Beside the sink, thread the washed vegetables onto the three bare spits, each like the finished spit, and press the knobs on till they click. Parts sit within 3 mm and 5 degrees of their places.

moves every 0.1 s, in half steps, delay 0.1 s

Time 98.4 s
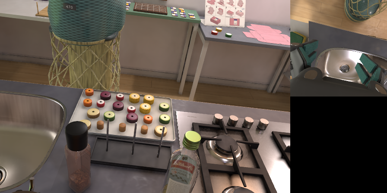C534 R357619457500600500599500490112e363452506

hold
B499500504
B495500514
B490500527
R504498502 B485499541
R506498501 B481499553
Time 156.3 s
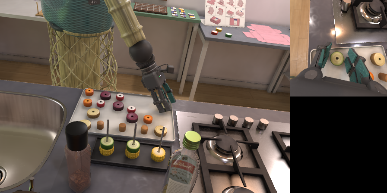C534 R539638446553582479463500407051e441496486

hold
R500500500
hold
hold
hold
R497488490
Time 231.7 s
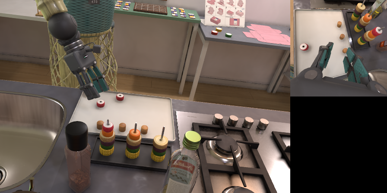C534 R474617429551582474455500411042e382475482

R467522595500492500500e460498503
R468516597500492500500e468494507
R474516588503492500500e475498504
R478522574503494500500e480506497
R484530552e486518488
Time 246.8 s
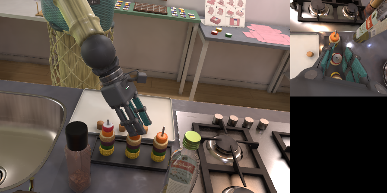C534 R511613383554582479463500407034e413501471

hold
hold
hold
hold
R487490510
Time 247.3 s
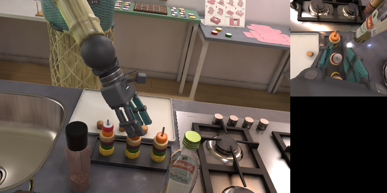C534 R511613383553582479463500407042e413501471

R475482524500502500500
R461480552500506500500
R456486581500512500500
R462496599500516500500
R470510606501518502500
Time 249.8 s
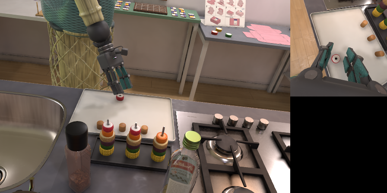C534 R494630456546582466440500420042e415476488

R500532500
R500524500
R500516503
hold
R501502502
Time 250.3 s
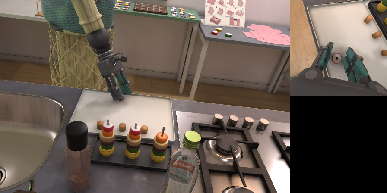C534 R494637456546582466440501420042e416482483

R500500500498500501488
R500500500
R500500500500500500500
R500500500
hold
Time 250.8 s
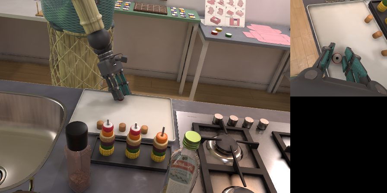C534 R494637456546582466440500420032e417482483

hold
hold
R506490491
R512478479
R522468456
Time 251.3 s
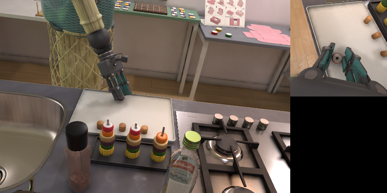C534 R495636455546582466440500420032e417482484

R535464433
R540464420
R540464414
R539462413
R536462415
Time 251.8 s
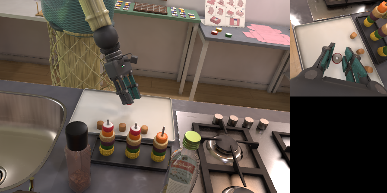C534 R505626435546582466440500420032e420479487

R535460413
R534458416
R533456415
R534456416e527516502
R533454415e526520498
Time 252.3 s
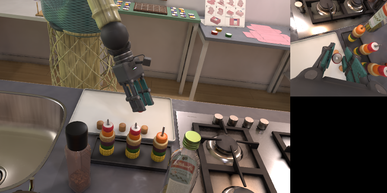C534 R514615412546582466440501420032e428481489

R533454417e528522497
R530458427e525522496
R527464437e521524494
R523470450e518522494
R514478462e514518495
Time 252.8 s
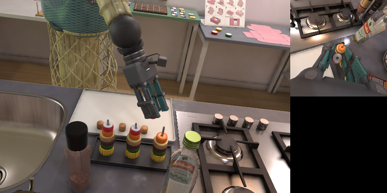C534 R523604391546582467440501420032e435487488

R511484474e506512495
R508490484e505508496
R502496493e503504498
Re500502500
hold
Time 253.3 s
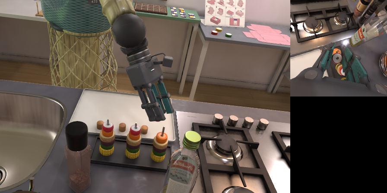C534 R525601386546582466440501420032e437490487

R500498500
R503498498
R514500492
R524502485
R524506482
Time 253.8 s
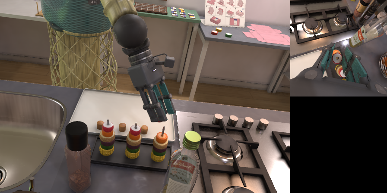C534 R526601385546582466440501420032e438492487

R521508484498500501500
R513508490
R506508495
R501514502
R500522503
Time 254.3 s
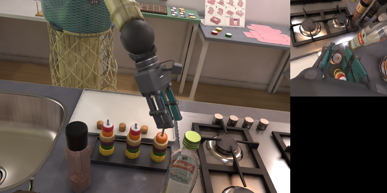C534 R530603381546582466440500420032e442497486

R500534500
R500544500
R500536500e496520485
R501518502500500500510
R498504501
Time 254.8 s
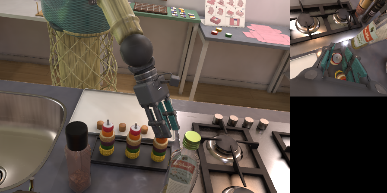C534 R530612382546582466440500420032e443502483

hold
hold
hold
hold
hold
R492488509
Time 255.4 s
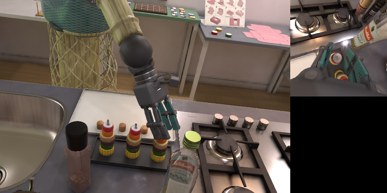C534 R530613382546582466440500420042e442503483

R477478520
R455470539500502500500
R435472557
R425488567500504500500
R421512568503504500494
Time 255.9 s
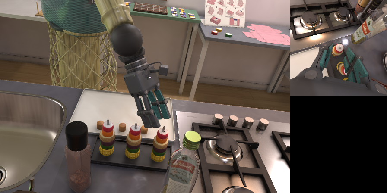C534 R521607389546582465439499420042e435490486

R418534557503504500500
R414546542501506502496
R411552538501506502500
R411544535
R417538536502504499500
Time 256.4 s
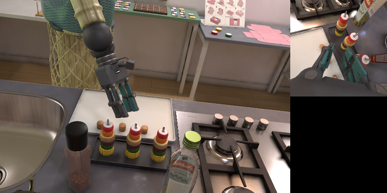C534 R498616403544582462435500424034e418481485

R427536533
R450540523501502502500
R472542513
R489534508
R497520502
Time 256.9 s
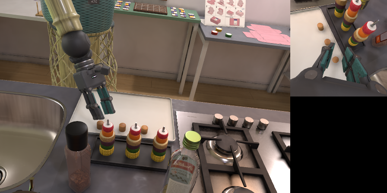C534 R481627411543582462434500425034e403483479

R498508501
hold
hold
hold
hold
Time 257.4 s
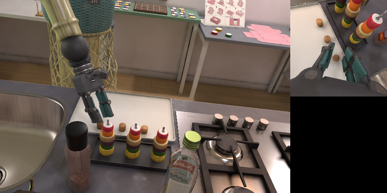C534 R481630411543582462433500425034e402485477

R502506499
R504516499
R503524500
R500526500
R500520500
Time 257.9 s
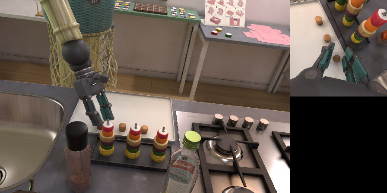C534 R481633411543582462434500425034e403488476

R501514502
R501506502
hold
hold
R498498501500500500480
hold
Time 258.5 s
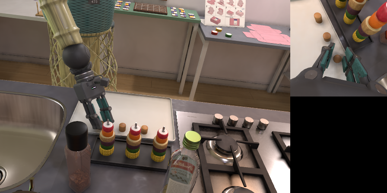C534 R481636411543582462434500425034e403491474

R500500500
hold
hold
hold
R502484496
R503466490
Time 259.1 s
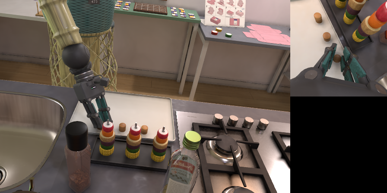C534 R481636411543582462434500425023e402491474

R506440475
R511420462
R514410449
R513414448e520464533
R514420449e517472525
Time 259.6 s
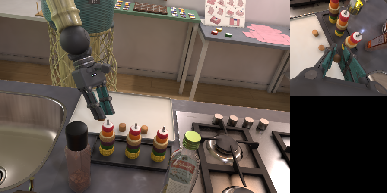C534 R484617401543582462434500425023e405481481

R511430452e514480519
R513444460e514486515
R510458470e513492510
R507470480e508494507
R503480488e502496503
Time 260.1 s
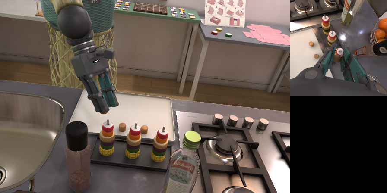C534 R486601390543582462434500425023e410476486

Re501498502
R502498499
hold
hold
R508500491
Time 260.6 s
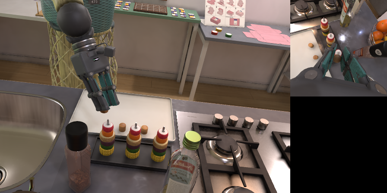C534 R487599389543582462434500425023e410476486

R516502481
R518506477
R516508481
R509508488
R502510496
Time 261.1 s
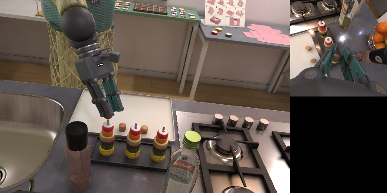C534 R491601384543582462434500425023e414479485

R500514500
R501520502
R503522500
R502522499
R503520500
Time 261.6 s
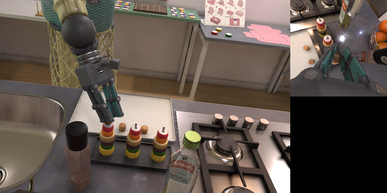C534 R491606384542582462434500425023e414482483

R503518500
R503518500
hold
hold
R501506502
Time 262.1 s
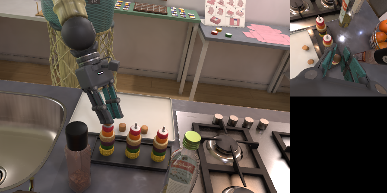C534 R490606384543582462434500425023e414483482

R500496503
R500494503
hold
hold
R500494503500500500511
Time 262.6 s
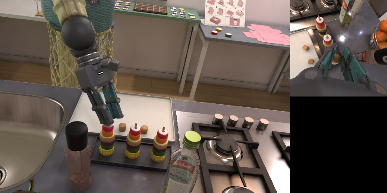C534 R490606384543582462434500425023e414483482

hold
hold
hold
R498494504
R493482510
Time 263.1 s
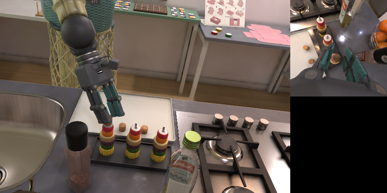C534 R490606384543582462434500425034e414482482

R492472523
R497472540
R519488551500496500500
R542516556500494500500
R560544550500494500500
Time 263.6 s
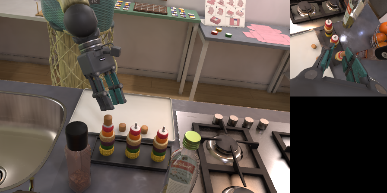C534 R492601394544582462435500424034e413476487

R569560541500494500500
R573564537501494502500
R572560536500494500500
R569556538500494500500
R558550534
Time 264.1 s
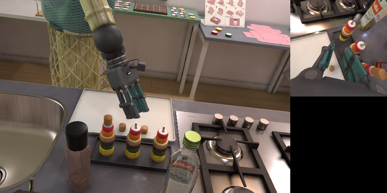C534 R511617405545582465439500421034e426483486

R543546527
R527544519
R512534509
R502524503
R500512500
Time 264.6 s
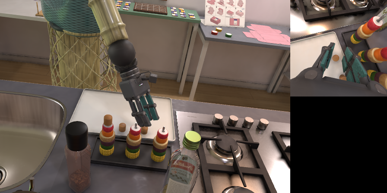C534 R519629410545582466440500420034e435492485

hold
hold
R500500500
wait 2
R501506502
R501514502
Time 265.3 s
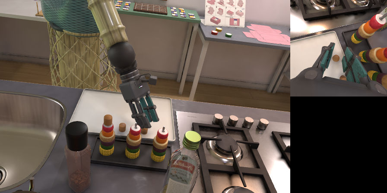C534 R519630410545582465440500420034e435493484

R503524500
R502526499
R500520500
R500512503
R500506503
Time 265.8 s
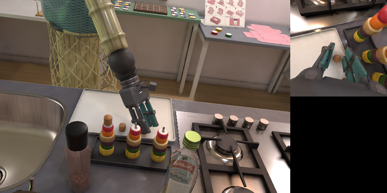C534 R520636410545582465440500420034e435497482

hold
R500500500
R500500500502500499480
hold
hold
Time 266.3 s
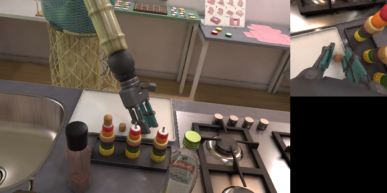C534 R520636410546582466440500420026e435498481

hold
hold
hold
hold
R496484495
R493464488
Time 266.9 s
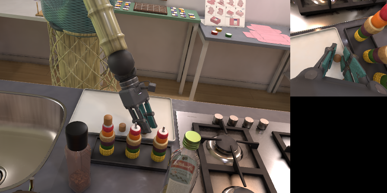C534 R519636410546582466440501420022e435498481

R483440470
R472424456e466464505
R467414447e459460506
R466414448e467462510
R471418452
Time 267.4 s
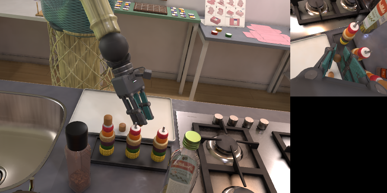C534 R514620401546582466440500420022e428490483

R476426455
R478442461498500501500
R483456468
R489472478
R494484489
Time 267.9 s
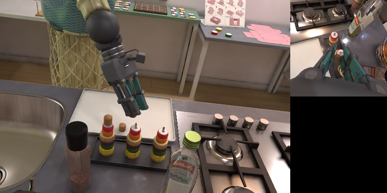C534 R507601389546582466440500420022e423483485

R498492497
hold
R500498500
hold
R503500498
R510500490
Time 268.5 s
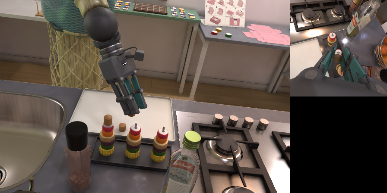C534 R506599388546582466440500420022e422482486

R517502482
R517506480
R517508482
R510508490499500498500
R503512498
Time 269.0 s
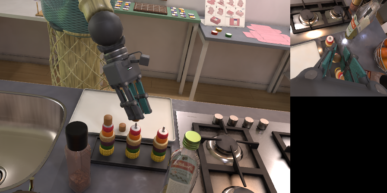C534 R510600383546582466440500420022e426487484

R502516499
R502518499
R502520499
R503522500
R503522500
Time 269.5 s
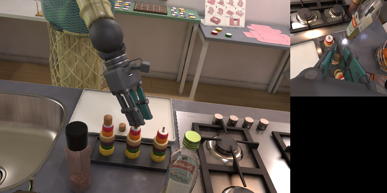C534 R511605383546582466440500420022e426490482

R503518500
R500516500
hold
hold
R502506499
R500496500
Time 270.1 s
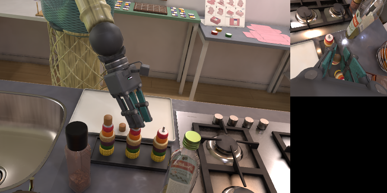C534 R511607383546581465440500420022e426491481

R500494500
hold
hold
hold
R503492500
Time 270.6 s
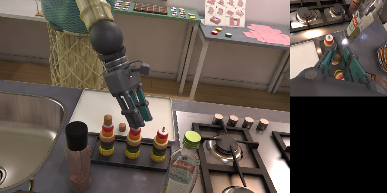C534 R511606383546582465440500420022e426490482

R503482500
R501482502
R500488500
R500498500
R500506500e495506494
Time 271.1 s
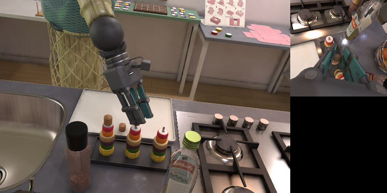C534 R511603383546582466440500420022e426489483

R501512502e494508492
R500514500
R500514500
R500512500
hold
